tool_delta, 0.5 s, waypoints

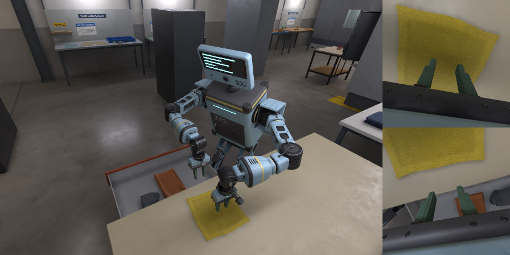R 66 839 799, 8 99 -15, -90 1 -44, 41. L 166 844 602, 0 100 0, -89 0 -45, 39. Base. Camera 1756, 1 54 84, 100 -2 0

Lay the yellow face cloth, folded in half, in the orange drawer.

R562491519499506503500 L566498507500500503500 B500500500
